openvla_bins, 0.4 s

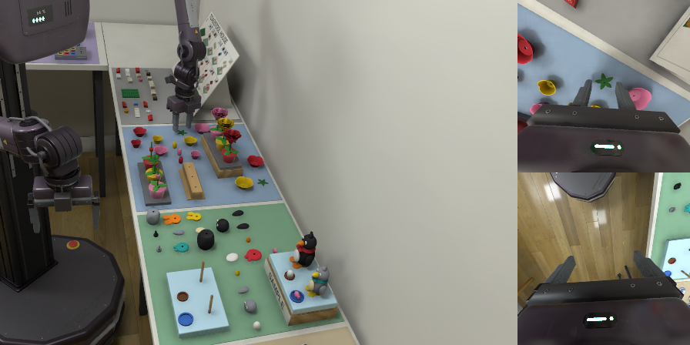R -423 114 1090, -16 79 59, 95 -3 30, 110. L -271 -163 1749, -17 79 59, 75 -28 60, 44. Base. Camera 975, 16 -79 -59

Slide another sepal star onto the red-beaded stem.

128 128 128 128 128 128 255 126 138 135 128 129 129 102 128 128 128
